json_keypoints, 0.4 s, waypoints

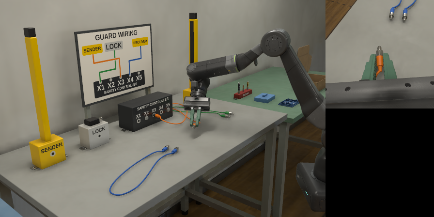R 618 -66 57, 10 74 -67, 99 -13 0, 13. Base. Camera 571 1284 569, 13 -94 -31, -99 -12 -3
{"arm": {"points": [606.8, -154.9, 137.3, 602.1, -64.0, 57.4, 634.6, -68.4, 57.2]}, "base": [0.0, 0.0, 0.000]}

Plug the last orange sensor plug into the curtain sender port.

{"arm": {"points": [575.3, -133.9, 164.8, 616.4, -53.5, 85.2, 633.1, -64.6, 85.1]}}
